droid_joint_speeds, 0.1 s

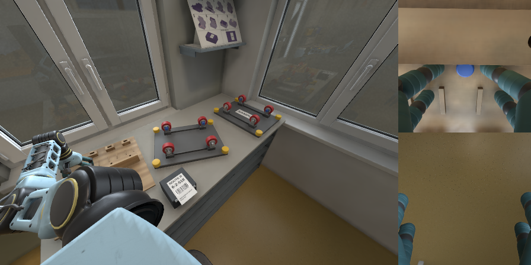R joints 53 92 -121 132 32 -45 56, 173 -338 573, 1 0 -100, 99 16 1, 112, tips 19 -66 131, 19 66 131, -19 66 131, -19 -66 131. L joints -51 38 81 64 56 -91 -87, -28 729 685, 0 0 -100, -98 20 0, 36, tips 19 23 132, 19 -28 131, -19 -43 131, -19 42 131. Torso joints 557. Base. Head 44 41. Camera 110 60 1266, 54 53 -65, 70 -72 0

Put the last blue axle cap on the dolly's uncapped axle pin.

[0.00, 0.00, 0.00, 0.00, 0.00, 0.00, 0.00, 0.00, 0.000, 0.000, 0.000, 0.000, 0.000, 0.000, 0.000, 0.000, 0.000, 0.000, 0.000, 0.000, 0.00, 0.00, 0.00, 0.00, 0.00, 0.00, 0.00, 0.84, 0.000, 0.000, 0.000, 0.000, 0.032, -0.004, 0.000, 0.000, 0.000, 0.000, 0.000, 0.000, 0.000, 0.000, 0.000, 0.00, 0.00, 0.00]
